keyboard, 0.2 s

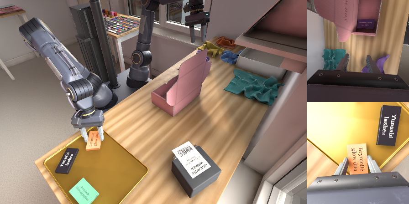R -270 586 411, 2 97 -26, -100 0 -9, 54. L 217 358 841, 12 92 -36, -68 34 65, 50. Base. Camera 606, -2 68 73, 100 3 0

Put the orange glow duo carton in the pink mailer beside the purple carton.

R> d1 r7 s1 x2
